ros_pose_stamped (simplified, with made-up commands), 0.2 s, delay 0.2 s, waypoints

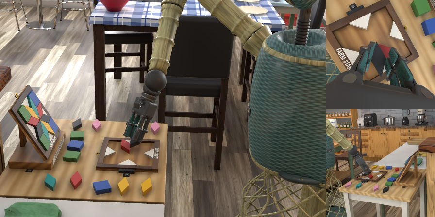R 634 -34 73, 32 34 -89, 73 -69 0, 37. Camera 441 1729 1021, 4 -90 -42, -100 -6 3
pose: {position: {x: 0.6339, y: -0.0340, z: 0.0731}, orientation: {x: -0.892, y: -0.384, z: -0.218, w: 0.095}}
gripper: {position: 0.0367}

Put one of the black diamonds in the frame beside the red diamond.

pose: {position: {x: 0.6320, y: -0.0357, z: 0.0651}, orientation: {x: -0.892, y: -0.384, z: -0.218, w: 0.095}}
gripper: {position: 0.0269}
